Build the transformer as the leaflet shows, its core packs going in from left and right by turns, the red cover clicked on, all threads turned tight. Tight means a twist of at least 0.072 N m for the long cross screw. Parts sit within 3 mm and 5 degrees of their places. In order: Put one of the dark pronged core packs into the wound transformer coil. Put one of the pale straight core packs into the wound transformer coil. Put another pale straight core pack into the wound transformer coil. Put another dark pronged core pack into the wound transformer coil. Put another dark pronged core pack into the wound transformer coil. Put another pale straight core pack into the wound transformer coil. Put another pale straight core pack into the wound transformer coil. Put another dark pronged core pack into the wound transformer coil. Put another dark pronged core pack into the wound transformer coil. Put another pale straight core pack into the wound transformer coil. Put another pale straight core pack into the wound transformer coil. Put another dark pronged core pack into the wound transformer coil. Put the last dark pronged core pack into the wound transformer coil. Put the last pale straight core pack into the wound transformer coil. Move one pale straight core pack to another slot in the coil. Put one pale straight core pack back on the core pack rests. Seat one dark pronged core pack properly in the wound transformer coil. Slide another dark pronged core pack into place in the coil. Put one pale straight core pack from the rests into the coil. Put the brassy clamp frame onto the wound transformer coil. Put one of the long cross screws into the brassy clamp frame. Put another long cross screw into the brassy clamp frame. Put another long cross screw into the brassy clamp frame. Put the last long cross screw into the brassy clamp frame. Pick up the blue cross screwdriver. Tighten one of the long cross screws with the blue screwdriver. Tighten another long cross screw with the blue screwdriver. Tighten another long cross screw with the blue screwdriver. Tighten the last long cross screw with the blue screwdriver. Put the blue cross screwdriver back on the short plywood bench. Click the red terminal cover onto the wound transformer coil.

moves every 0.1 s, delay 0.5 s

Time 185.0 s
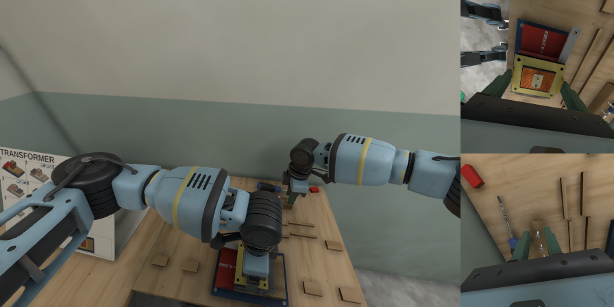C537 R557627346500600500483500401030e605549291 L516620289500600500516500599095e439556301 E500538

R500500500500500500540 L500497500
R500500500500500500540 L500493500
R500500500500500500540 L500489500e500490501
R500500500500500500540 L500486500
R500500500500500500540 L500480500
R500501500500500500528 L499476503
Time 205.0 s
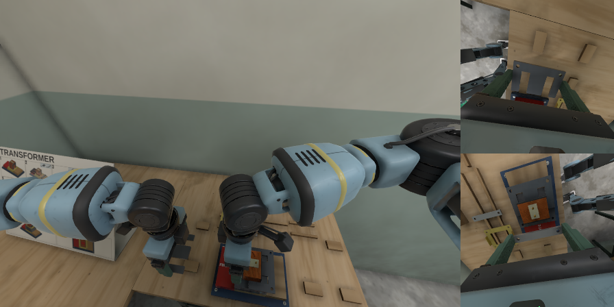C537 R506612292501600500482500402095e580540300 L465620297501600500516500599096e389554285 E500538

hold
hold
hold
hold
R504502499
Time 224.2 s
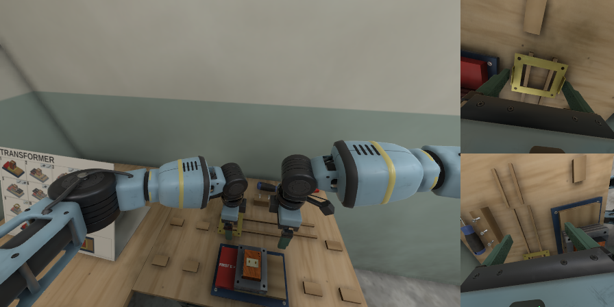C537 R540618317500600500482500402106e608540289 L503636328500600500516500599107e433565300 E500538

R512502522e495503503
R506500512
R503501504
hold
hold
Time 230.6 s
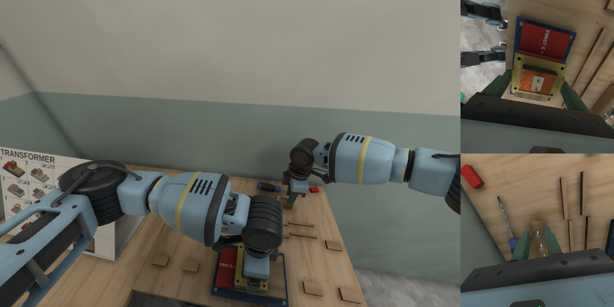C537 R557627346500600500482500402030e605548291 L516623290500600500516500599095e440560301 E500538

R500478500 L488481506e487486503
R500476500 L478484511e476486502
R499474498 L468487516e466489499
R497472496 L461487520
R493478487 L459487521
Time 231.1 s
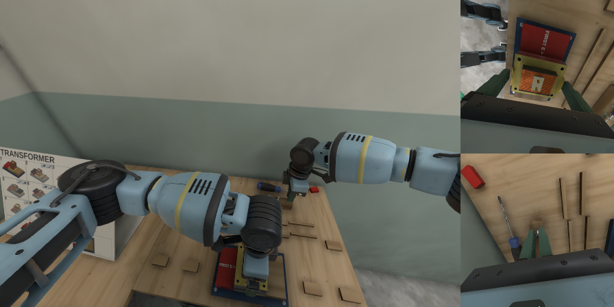C537 R557625346500600500482500402008e605547291 L516622290500600500516500599106e440560301 E500538

R488489476e507491495 L463488519
R483496467e505491496 L470490515
R479498460 L479494510
R477498456 L489496506
R477499454 L496499503
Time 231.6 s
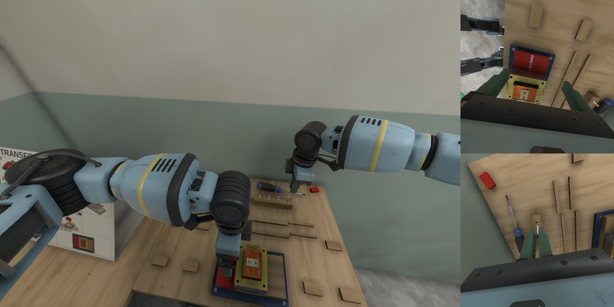C537 R557611345500600501482501402008e607541290 L500613298500600500516500599106e425554301 E500538

R478498455e499495500
R477498455e494494503
R477498455e493495504
R476499455e488497507
R476498456e484497509 L500500500
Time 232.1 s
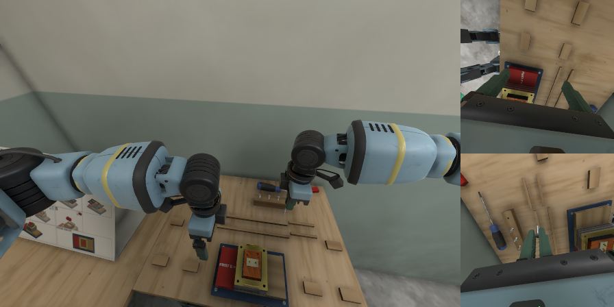C537 R546609324500600501482501402008e611537287 L488609304500600500516500599106e411551297 E500538

R477499455e482497510
R479498458
R481499464
R486502474
R492506485
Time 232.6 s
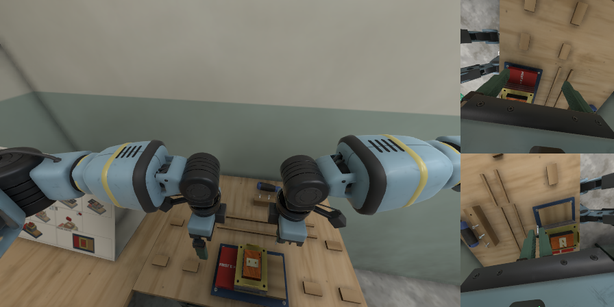C537 R533608299500600500482500402008e607534289 L488609304500600500516500599106e411550297 E500538

R497508493
hold
hold
hold
hold
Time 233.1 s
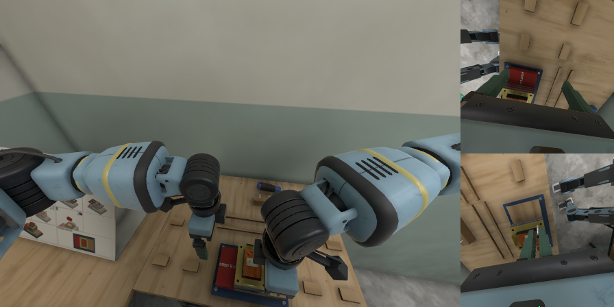C537 R523609281500600500482500402008e597534295 L488610304500600500516500599106e411551298 E500538

hold
R500501500501500501500
R499502500502500502500
R499502500501500503500
R500502501501500503500
R500504500501500502500
R500505500
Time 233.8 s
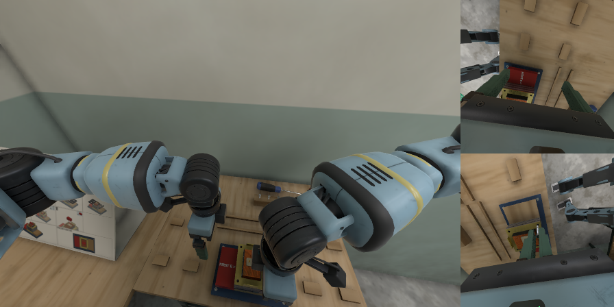C537 R523610280500600500482500402008e595536296 L488610304500600500516500599106e411551298 E500538

R499505500
R500505500
R500504500500500500500
hold
hold
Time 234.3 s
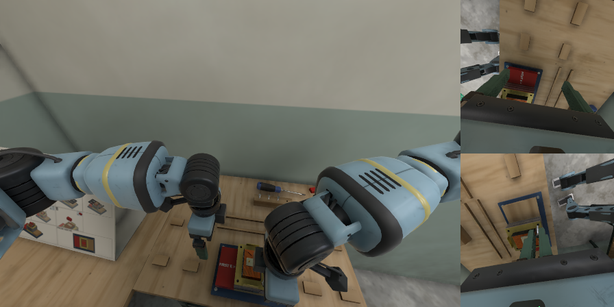C537 R522612280495600502482501402008e597537295 L488610304500600500516500599106e411551297 E500538

R501500500
R501499500
R501499500
R501499500
R501502500
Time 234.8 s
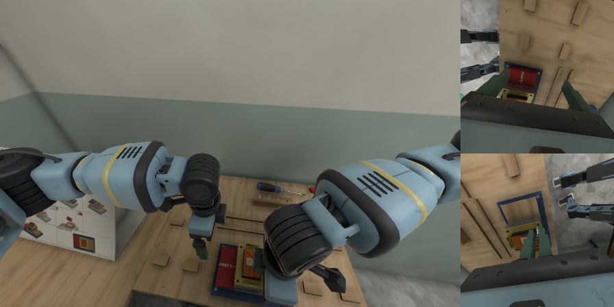C537 R522613280495600503482502402008e597538295 L488610304500600500516500599106e411551298 E500538

R501504500
R500503500
hold
hold
R500500499
R500498499
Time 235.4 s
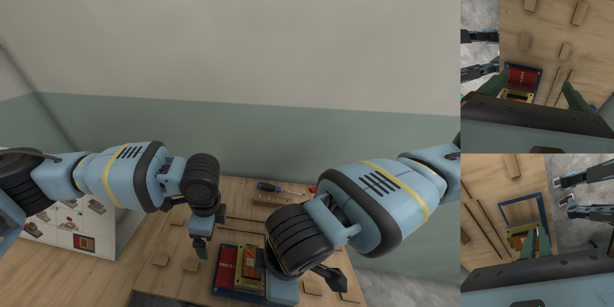C537 R523613280495600502483502402008e598538295 L488610304500600500516500599106e411551298 E500538

R499497500
R498499501
R498502501
R499504500e497499501
R500503500
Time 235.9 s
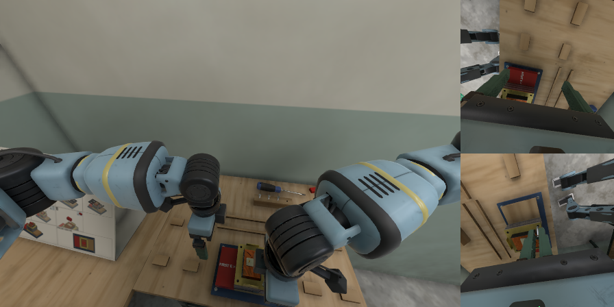C537 R523613280495600502482502402008e597538295 L488610304500600500516500599106e411551297 E500538

hold
hold
R500499500
R500497500
R501497501
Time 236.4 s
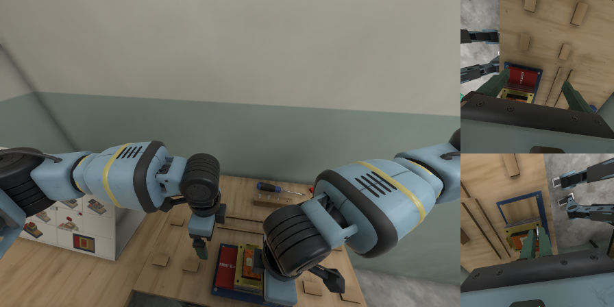C537 R522613280495600503483502402008e597538295 L488610304500600500516500599106e411551297 E500538

R502500501
R502503501
R501504500
R500503500
hold
hold
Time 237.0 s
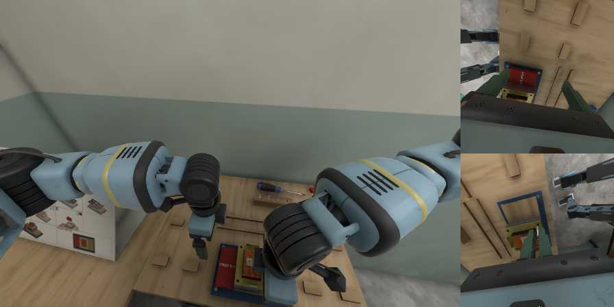C537 R522612280495600502483502402008e597537295 L488610304500600500516500599106e411551297 E500538

R500499500
R500497500
R500497499
R500499497
R499502498
R499504499
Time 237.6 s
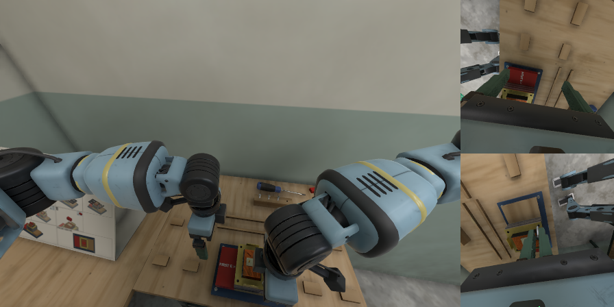C537 R522613280495600503483502402008e597538295 L488610304500600500516500599106e411551298 E500538

R500504500
hold
hold
R500499500
R501497500
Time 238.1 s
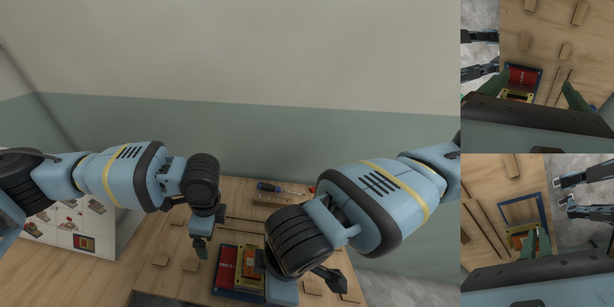C537 R522613280495600502482502402008e597537295 L488610304500600500516500599106e411551298 E500538

R501497501
R501499502
R501502502
R501504500
R500503500
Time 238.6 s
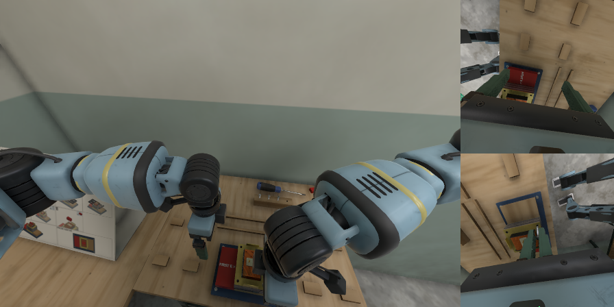C537 R522613280495600502482502402008e597538295 L488610304500600500516500599106e411551297 E500538

hold
hold
R500505500
R500509500
R500512499
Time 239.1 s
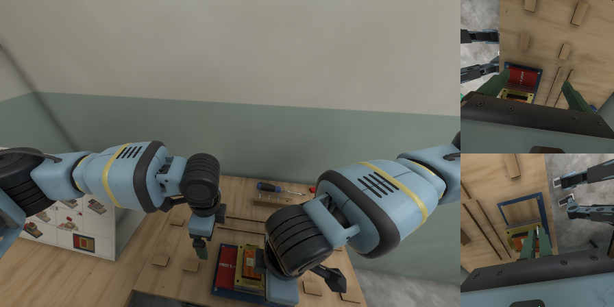C537 R523614280495600502483502402008e597538295 L488610304500600500516500599106e411551297 E500538

R500512500
R500512500
R500512500
R500511500
R500509500
